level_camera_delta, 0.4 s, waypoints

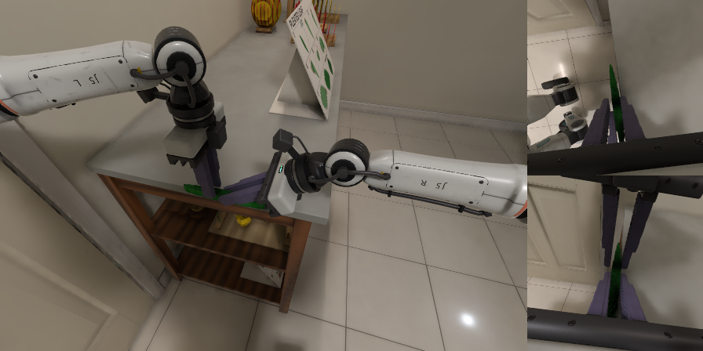R -76 389 319, -79 57 21, 26 0 97, 17. L -110 368 325, 0 100 0, 26 0 97, 21. Base. Head 10 46. Camera 406, 0 72 70, 100 0 0

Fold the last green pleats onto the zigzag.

R500501499500500500492 L500504502500500500511
